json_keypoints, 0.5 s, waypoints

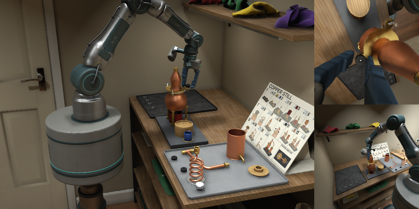R 552 184 228, -14 12 -98, -77 62 18, 34. Base. Camera -52 -1567 825, 23 90 -36, 97 -26 -2
{"arm": {"points": [568.1, 169.2, 346.1, 572.6, 166.8, 223.2, 530.8, 200.5, 233.1]}, "base": [0.0, 0.0, 0.000]}

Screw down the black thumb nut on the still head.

{"arm": {"points": [568.8, 176.4, 345.5, 573.9, 178.6, 222.5, 524.9, 157.0, 232.2]}, "base": [0.0, -0.1, 0.000]}
